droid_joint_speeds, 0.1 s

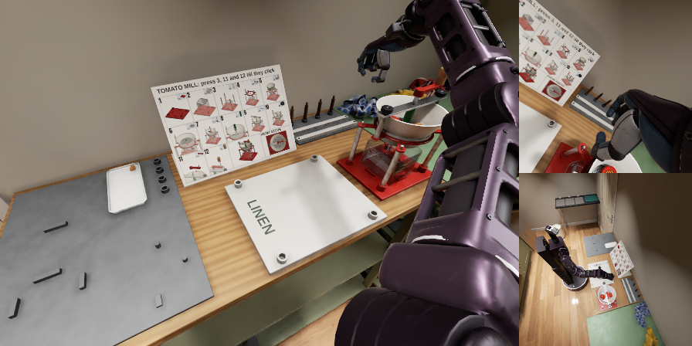R joints 132 77 -102 48 86 -79 -14, 425 -635 304, 3 0 -100, 95 -32 3, 17, tips 14 19 91, 14 60 91, 5 36 62, -8 34 55, -18 33 50. Torso joints 660. Base. Head -37 42. Camera 115 -55 528, 59 -45 -67, -61 -79 0

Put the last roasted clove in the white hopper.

[0.01, 0.01, 0.00, 0.02, -0.01, 0.00, 0.01, 0.79, 0.000, 0.000, 0.000, 0.000, 0.000, 0.000, 0.000, 0.000, 0.000, 0.000, 0.000, 0.000, 0.000, 0.000, 0.000, 0.000, 0.007, -0.031, 0.56, 0.00, 0.00]
